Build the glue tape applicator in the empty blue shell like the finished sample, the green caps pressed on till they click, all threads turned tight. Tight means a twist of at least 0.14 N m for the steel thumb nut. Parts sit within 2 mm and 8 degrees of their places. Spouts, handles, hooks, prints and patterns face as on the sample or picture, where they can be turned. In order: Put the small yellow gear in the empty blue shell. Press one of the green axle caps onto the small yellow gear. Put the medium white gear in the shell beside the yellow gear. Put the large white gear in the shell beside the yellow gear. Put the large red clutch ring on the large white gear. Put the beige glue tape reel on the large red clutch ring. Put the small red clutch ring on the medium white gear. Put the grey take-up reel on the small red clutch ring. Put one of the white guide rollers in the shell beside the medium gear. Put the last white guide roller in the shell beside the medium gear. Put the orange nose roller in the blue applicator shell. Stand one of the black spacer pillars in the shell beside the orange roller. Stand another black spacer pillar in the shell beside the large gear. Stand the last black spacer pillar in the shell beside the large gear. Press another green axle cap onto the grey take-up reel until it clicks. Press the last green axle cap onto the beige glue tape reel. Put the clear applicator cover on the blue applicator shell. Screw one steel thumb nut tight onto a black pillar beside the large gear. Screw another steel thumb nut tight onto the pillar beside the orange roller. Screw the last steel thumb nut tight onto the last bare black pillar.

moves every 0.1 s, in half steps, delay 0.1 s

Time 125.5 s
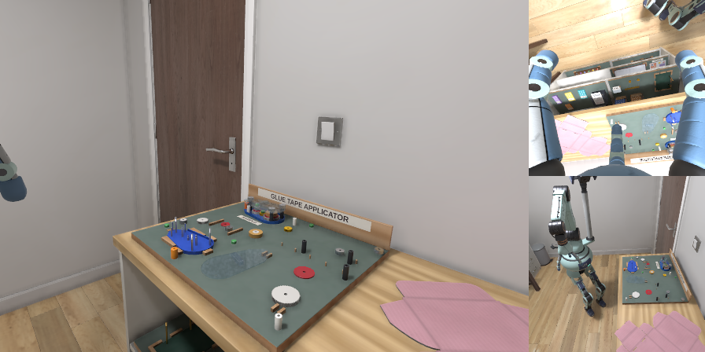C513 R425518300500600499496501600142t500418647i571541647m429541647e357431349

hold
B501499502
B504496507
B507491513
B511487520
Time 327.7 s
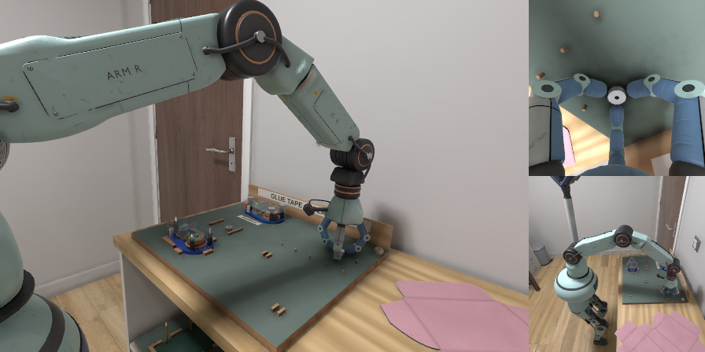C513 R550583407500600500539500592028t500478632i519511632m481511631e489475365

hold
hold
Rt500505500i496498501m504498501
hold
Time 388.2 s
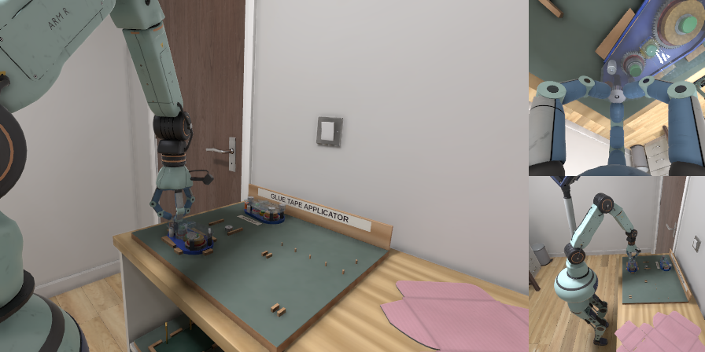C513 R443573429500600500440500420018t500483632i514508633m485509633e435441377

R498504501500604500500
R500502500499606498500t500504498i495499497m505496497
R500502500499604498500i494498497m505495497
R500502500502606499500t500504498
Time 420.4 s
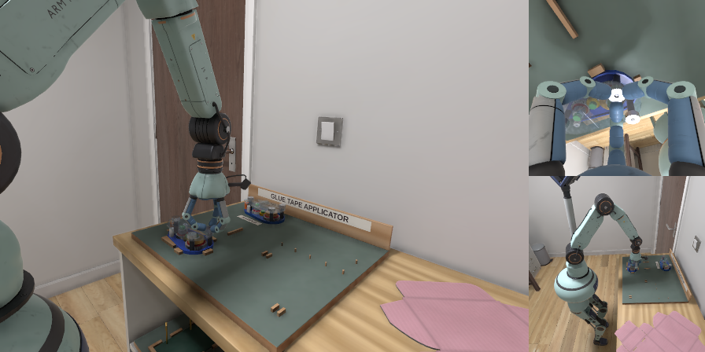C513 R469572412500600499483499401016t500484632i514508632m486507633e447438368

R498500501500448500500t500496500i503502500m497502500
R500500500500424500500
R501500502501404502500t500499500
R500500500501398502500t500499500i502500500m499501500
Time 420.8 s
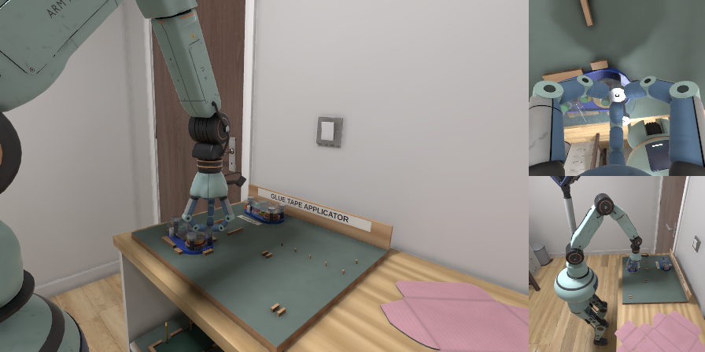C513 R469572412500600499520499402022t500480632i516510632m484509633e447438368

R500500500500396500500i501500500m499501500
R500500500500394500500
R500500500500396503500
R500500500500396503500t500500501
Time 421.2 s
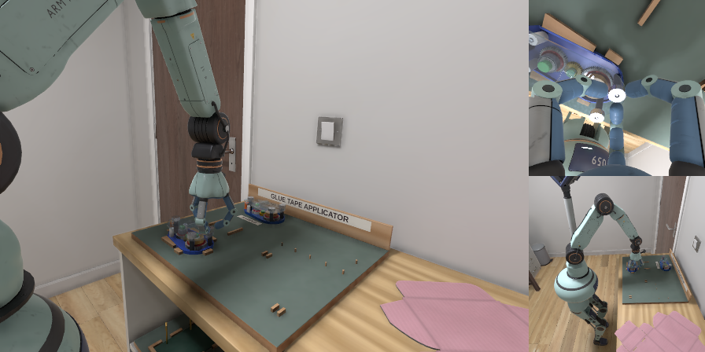C513 R469572413501600499588499453024t500480632i517510632m482510633e447438368

R500500500501394502500
R500500500500394500500
R500500500500394500500
R500500500501396502500
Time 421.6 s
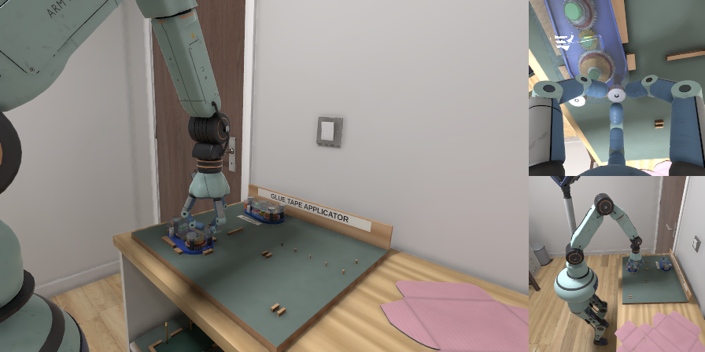C513 R469572413501600499598499521024t500480633i517510632m482510633e447438368

R500500500501394502500
R500500500500396500500
R500500500498396501500
R500500500498394501500
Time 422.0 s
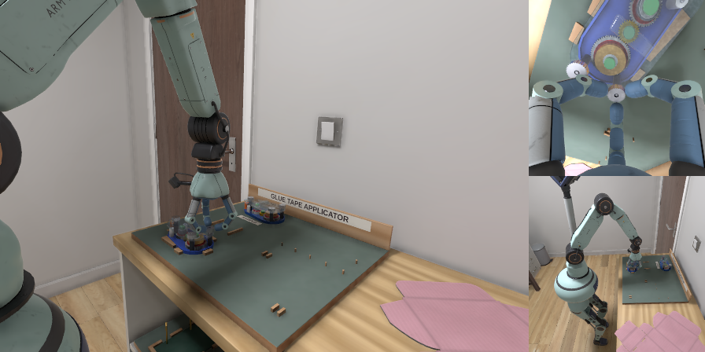C513 R469572413501600500554499584024t500480633i517510632m482510633e447438368

R500502500501396502500
R500500500501394502500
R500500500500394500500
R500500500500394500500
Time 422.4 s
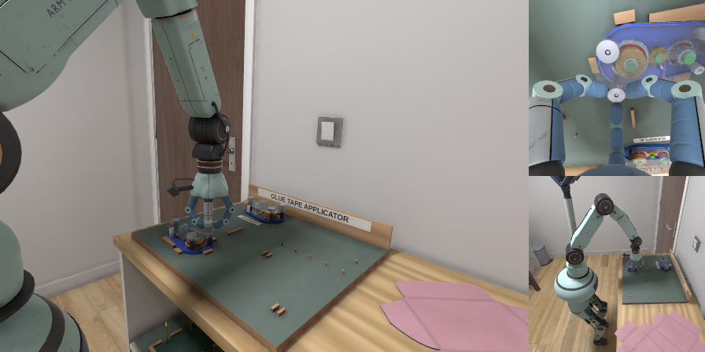C513 R469572413500600500468500595024t500480633i517510632m482510633e447438368

R500500500498396501500
R500500500498394501500
R500500500501392502500
R500500500501394502500
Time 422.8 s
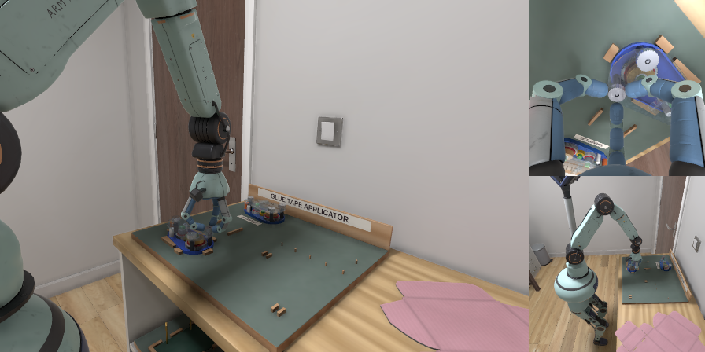C513 R469572413500600499415501552024t500480633i517510632m482510633e447438368

R500500500500394500500
R500500500500394500500
R500500500501396502500
R500500500501396502500
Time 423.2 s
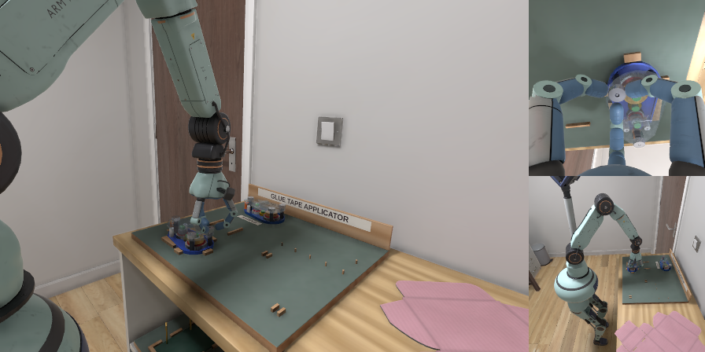C513 R469572413500600500406500466024t500480633i517510632m482510633e447438368

R500500500500402500500
R500500500500438500500
R500500500500478500500
hold
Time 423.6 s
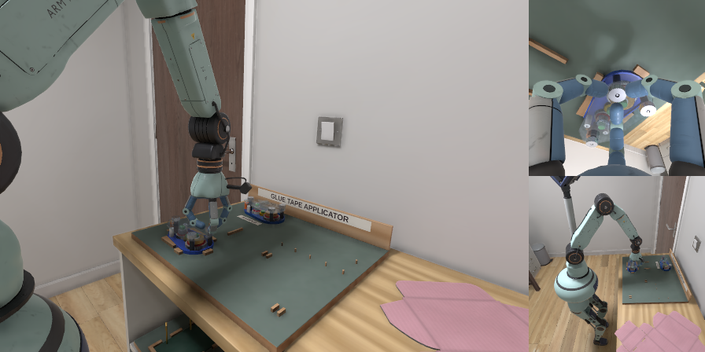C513 R469572413500600500439500421024t500480633i517510632m482510633e447438368

hold
R500500500500506500500t500505500i496498500m505498500
R500500500500514500500
R500502500500532500500t500505500m505498500
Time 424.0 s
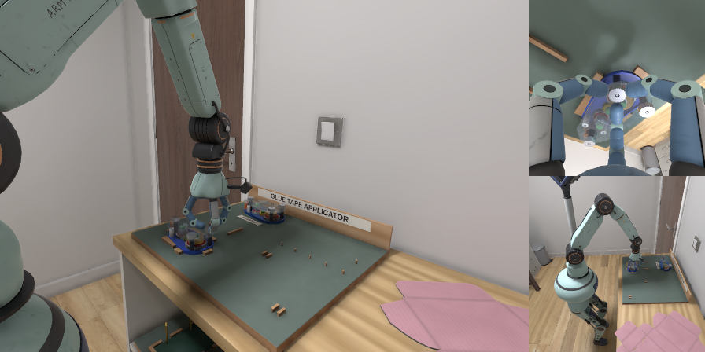C513 R469572413500600500437500422020t500482633i516509632m484509633e447438368

R500502500500552500500t500504500i500500501m505497500
R500502500500574500500t500500499i498499499m502498498
R500504500500594500500t500502497i495498497m504496496
R500504500499604498500i494498496
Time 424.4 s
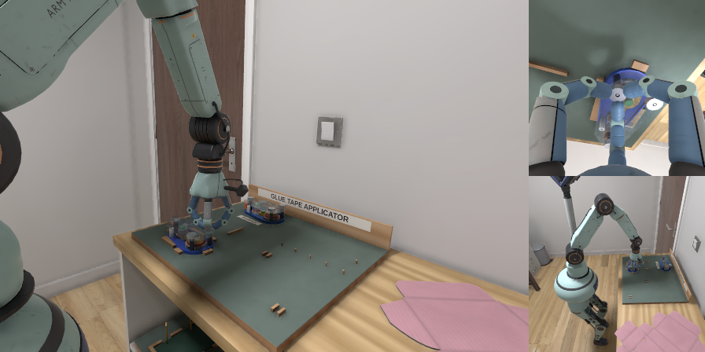C513 R469572413500600500409500458016t500484633i515508633m487509633e448438368

R500504500499606498500i494499497
R500504500500606500500t500502499i495499498m503497498
R500504500500608500500
R500502500499606498500
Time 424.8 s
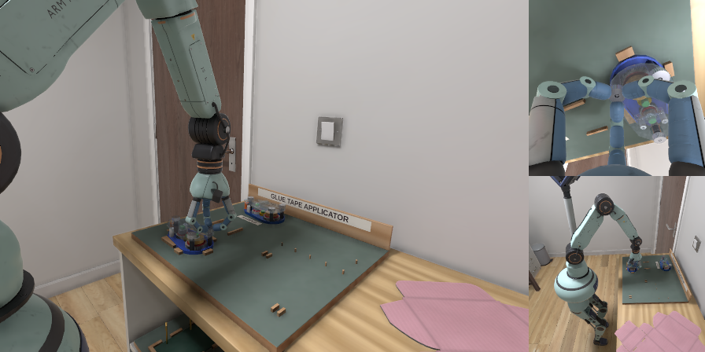C513 R469572413500600500403500525016t500484632i515507632m487508632e448438368

R500502500499604498500
R500504500500606500500
R500504500500604500500
R500502500499606498500
